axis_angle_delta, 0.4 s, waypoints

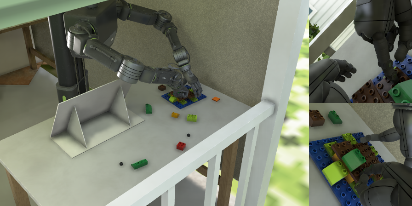R 496 -18 42, -3 -8 -100, 33 94 -8, 0, tips 28 65 79, 24 93 102, 5 34 54, -8 32 50, -18 31 46. L 534 79 46, 0 0 -100, -80 60 0, 81, tips 13 22 97, 18 -100 97, 4 -101 99, -11 -101 96, -24 -97 78. Base. Camera 807 -1603 1077, -22 81 -55, 96 27 0

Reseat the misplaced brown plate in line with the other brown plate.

right position: -0.3 -0.1 -1.5; rotation: -0.95 0.28 0.13 4.1; thumb: 0.0 0.0 0.0; index: 0.1 -1.2 0.4; middle: 0.0 0.0 0.0; ring: 0.0 0.0 0.1; little: 0.0 0.0 0.0
left position: -1.2 0.9 -0.3; rotation: -0.98 -0.18 0.06 0.5; thumb: 0.0 0.0 0.0; index: 0.0 0.1 0.0; middle: 0.0 0.0 0.0; ring: 0.0 0.0 0.0; little: 0.0 -0.1 0.0
base: 0.0 0.0 0.0
